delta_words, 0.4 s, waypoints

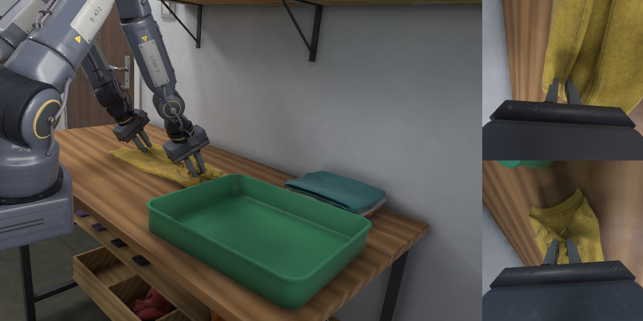R -91 358 1007, 33 88 34, -74 47 -48, 18. L -292 369 1240, 39 82 41, -48 57 -67, 15. Base. Camera 392, 3 30 95, 100 -8 0

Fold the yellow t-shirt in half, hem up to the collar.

R left 1 up 2 near 1 open 8 L left 1 up 1 near 1 open 7 B500500500
